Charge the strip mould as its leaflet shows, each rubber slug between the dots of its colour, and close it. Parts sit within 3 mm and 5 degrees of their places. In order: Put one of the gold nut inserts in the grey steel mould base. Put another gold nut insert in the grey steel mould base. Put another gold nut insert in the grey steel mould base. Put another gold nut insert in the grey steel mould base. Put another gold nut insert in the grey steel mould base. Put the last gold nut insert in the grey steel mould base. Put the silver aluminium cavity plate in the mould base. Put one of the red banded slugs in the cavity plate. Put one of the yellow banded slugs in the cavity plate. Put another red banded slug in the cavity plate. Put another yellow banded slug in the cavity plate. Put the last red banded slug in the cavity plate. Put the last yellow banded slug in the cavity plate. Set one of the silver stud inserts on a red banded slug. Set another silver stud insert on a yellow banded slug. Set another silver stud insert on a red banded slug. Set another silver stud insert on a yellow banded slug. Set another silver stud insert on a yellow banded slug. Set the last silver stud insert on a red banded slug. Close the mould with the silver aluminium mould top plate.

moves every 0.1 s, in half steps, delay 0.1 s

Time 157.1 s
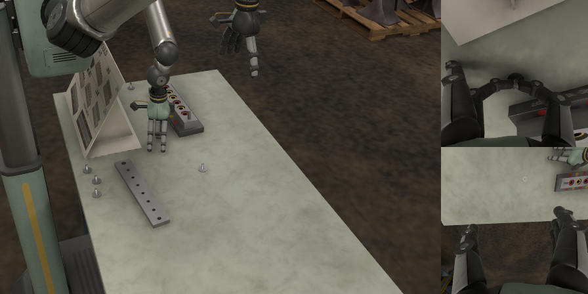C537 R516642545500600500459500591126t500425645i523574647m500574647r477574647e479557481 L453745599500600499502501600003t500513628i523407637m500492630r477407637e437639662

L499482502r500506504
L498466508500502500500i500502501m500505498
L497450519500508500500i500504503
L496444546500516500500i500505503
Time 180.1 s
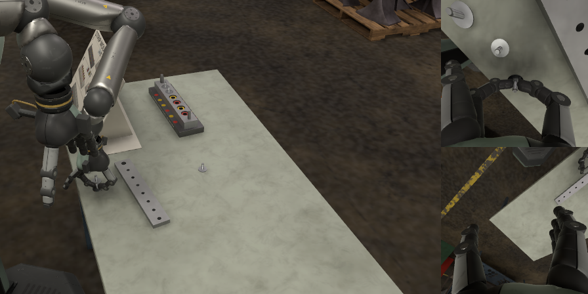C537 R430642423500600500519500598126t500425645i523574647m500574647r477574647e363557392 L414740521500600500597500477004t500513628i523407637m500491631r477410639e433636584

L554456565500492500500
L564468575500490500500
L565478578500488500500
L564484579500488500500e475470568
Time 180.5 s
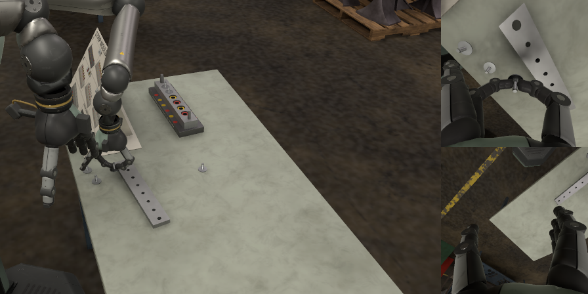C537 R430642423500600500519500598126t500425645i523574647m500574647r477574647e363557392 L427730535500600500599500484004t500513628i523406636m500491631r477410639e431628599

L566484580500490500500e473470563
L562486583500490500500e471474559
L556488586500488500500
L551490588500488500500
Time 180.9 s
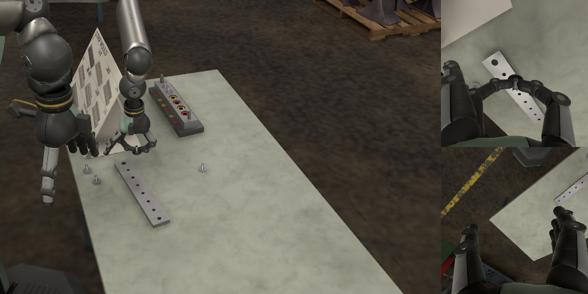C537 R430642423500600500519500598126t500425645i523574647m500574647r477574647e363557392 L441728553499600500600501492004t500513628i523406636m500491631r477410639e425621614

L549490592501488498500
L542490595501488498500
L536492598500488500500
L532494598500488500500
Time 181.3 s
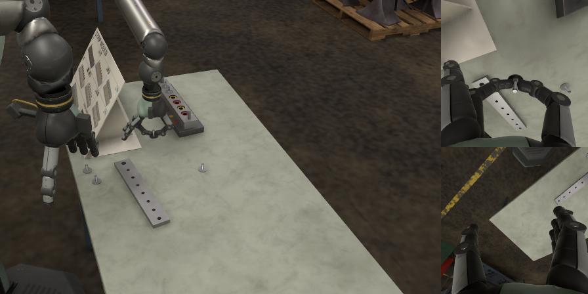C537 R430642423500600500519501598126t500425645i523574647m500574647r477574647e363557392 L451726571500600500600500500004t500513628i523406636m500491631r477410639e417618625

L526494600500490500500e470490531
L521494602501490498500e467486532
L518496602501488498500
L517496600500488500500
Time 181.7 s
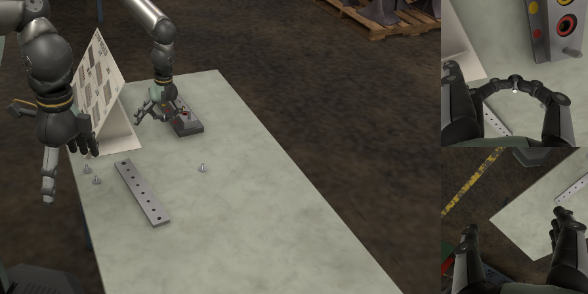C537 R430642423500600499519501598126t500425645i523574647m500574647r477574647e364557392 L458725596500600500600500509004t500513628i523406636m500491631r477410639e409616634

L516496602500488500500t500499500m500504498
L515496601503490499500
L516496602503490499500
L515496592500490500500
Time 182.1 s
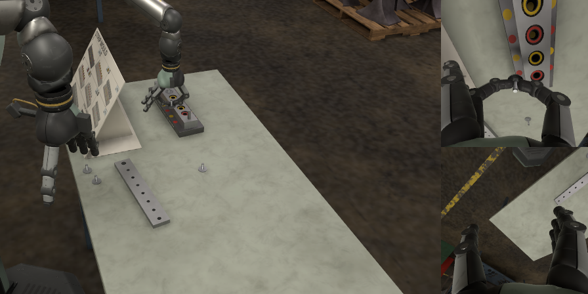C537 R430642424500600499519501598126t500425645i523574647m500574647r477574647e363557392 L462725618500600500598500517004t500513629i523406636m500492631r477410639e402615639

L512500579500490500500
L507510556
L503520529501496498500
L501522512
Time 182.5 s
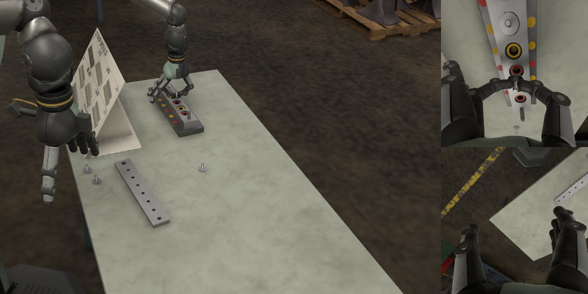C537 R430642424500600499519501598126t500425645i523574647m500574647r477574647e363557392 L464727634499600500597501523004t500513629i523406636m500492631r477410639e401616640

L499518502
hold
hold
hold
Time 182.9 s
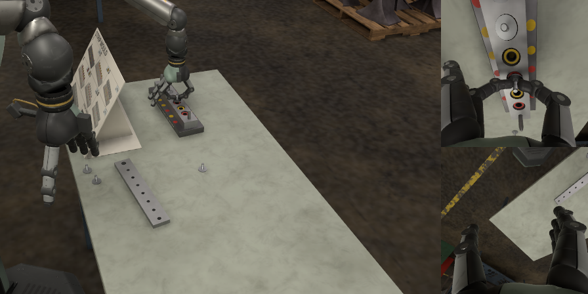C537 R430642424500600499519501598126t500425645i523574647m500574647r477574647e363557392 L465730635500600500597500524004t500513629i523406636m500492631r477410639e402618639

L496498498
hold
L497498496
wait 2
L496496498
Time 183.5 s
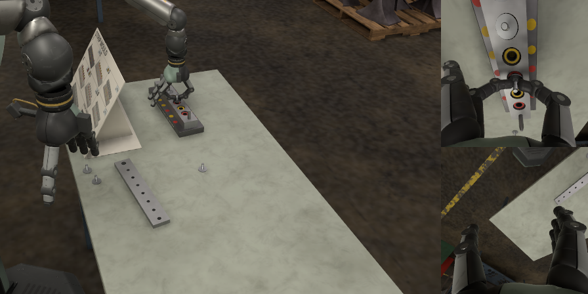C537 R430642424500600499519501598126t500425645i523574647m500574647r477574647e363557392 L465730634500600500597500524004t500513629i523406636m500492631r477410639e402618639

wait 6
L496502498
L496508500e513500493
L496512500
L498510499
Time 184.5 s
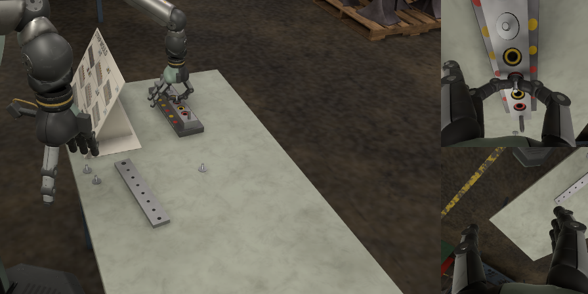C537 R430642424500600499519501598126t500425645i523574647m500574647r477574647e364557392 L464731634500600500597500524004t500513629i523406636m500492631r477410639e402618639

L496506498
hold
hold
Lt500499500m500502499
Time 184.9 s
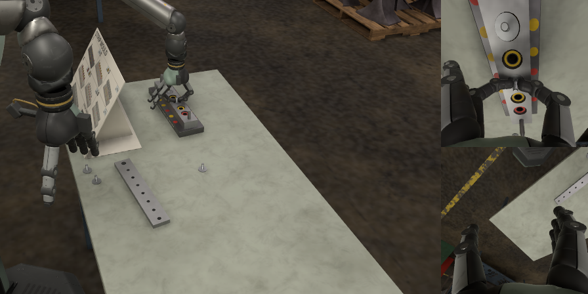C537 R430642424500600499519501598126t500425645i523574647m500574647r477574647e364557392 L464733634500600500597500524004t500513629i523406636m500492631r477410639e403618638

Lt500499500i500499500m500501500
Lt500501500m500499500
hold
Lt500502500i500500501m500499500
Lt500502500i500500501m500498500
